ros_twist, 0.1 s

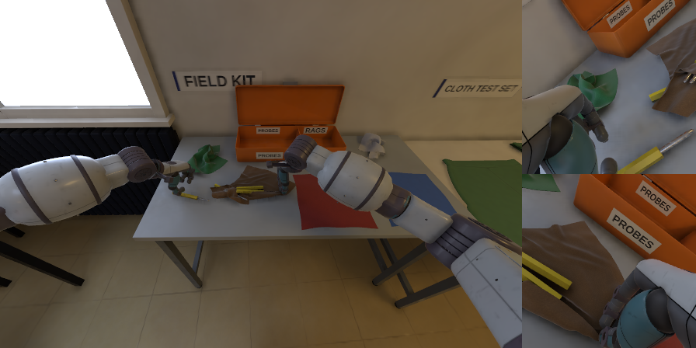R 712 -95 840, -24 -2 -97, 97 9 -24, 0, tips 21 48 152, 29 67 153, 6 67 154. L 717 319 847, 0 0 -100, -95 30 0, 13, tips 24 -35 133, 26 -83 136, 9 -54 93. Base. Head 0 45. Camera 195 0 1448, 71 0 -71, 0 -100 0

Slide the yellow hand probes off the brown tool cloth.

right_twist: {linear: {x: 0.000, y: 0.000, z: 0.000}, angular: {x: 0.00, y: 0.00, z: 0.00}}
right_gripper: {position: 0.000}
right_thumb: {thumb_x: 0.000, thumb_y: 0.000, thumb_z: 0.000}
right_index: {index_x: 0.000, index_y: 0.000, index_z: 0.000}
right_middle: {middle_x: 0.000, middle_y: 0.000, middle_z: 0.000}
left_twist: {linear: {x: 0.026, y: -0.108, z: 0.005}, angular: {x: 0.00, y: 0.08, z: -0.13}}
left_gripper: {position: 0.014}
left_thumb: {thumb_x: 0.000, thumb_y: 0.000, thumb_z: 0.000}
left_index: {index_x: 0.000, index_y: 0.000, index_z: 0.000}
left_middle: {middle_x: 0.000, middle_y: 0.000, middle_z: 0.000}
cmd_vel: {linear: {x: 0.000, y: 0.000}, angular: {z: 0.00}}
head: {pan: 0.00, tilt: 0.00}
